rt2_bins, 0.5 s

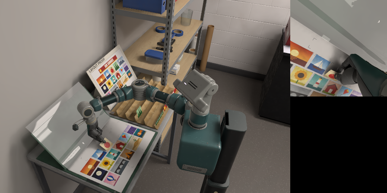R 528 -65 32, -76 14 -63, 59 -25 -77, 0, tips 15 41 125, 16 52 126, 6 44 66, -10 41 59, -22 41 53. Base. Camera 117 784 1084, 16 -77 -62, -97 -23 3

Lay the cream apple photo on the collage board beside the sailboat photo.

0 130 128 128 130 129 131 254 128 128 128 128 128 128 128 128 128 128 128 128 128 128 128 128 128 128
